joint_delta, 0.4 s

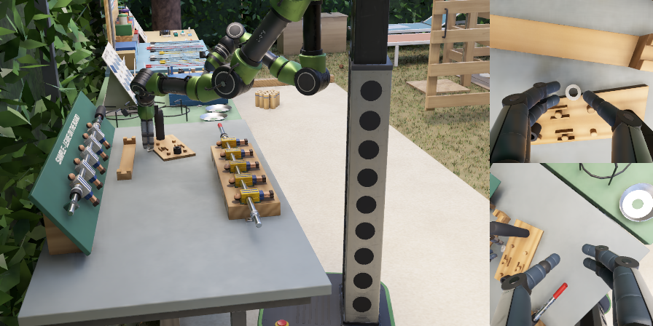R joints 25 -9 129 45 -92 100, 462 -300 985, 37 -8 -93, -48 -87 -12, 33, tips 0 -26 145, 12 24 147, -12 25 146. L joints -23 31 58 31 -66 122, 631 -57 857, 1 4 -100, 29 -96 -4, 34, tips 0 26 145, 12 -25 146, -12 -25 147. Torso joints 680. Base. Camera 29 1897 1514, 12 -93 -35, -99 -12 -3

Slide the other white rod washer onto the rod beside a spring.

R500500500500500500501t500501500i500500500m500500500 L501498495511513490501t500500500i500501501m500501500 B500500500
